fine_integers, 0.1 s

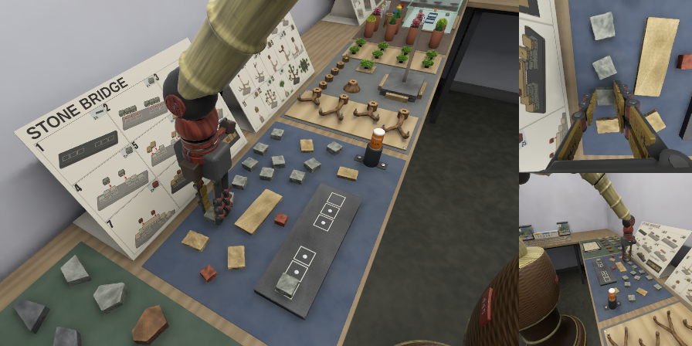R 716 57 26, 1 0 -100, -100 -5 -1, 29. Base. Camera 397 365 545, 39 -60 -70, -86 -51 -4
71551,5711,2608,-22686,21609,-109,2915,0,0,0

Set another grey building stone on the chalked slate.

71590,5730,2917,-22675,21602,-106,2310,14,-15,3
